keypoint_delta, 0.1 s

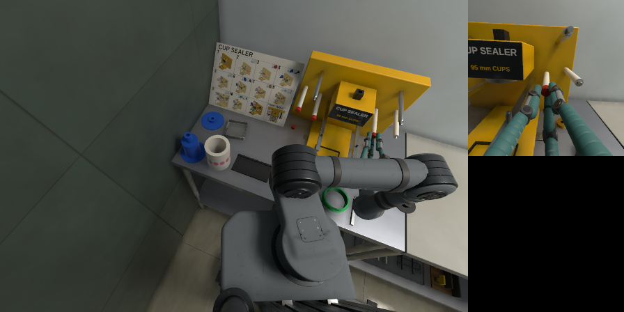R 546 668 472, 36 -1 93, 65 -71 -26, 19. Base. Head -1 60. Camera 843, 0 87 50, 100 0 0

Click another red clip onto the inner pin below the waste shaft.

R499500499492511503508493497 B500500500
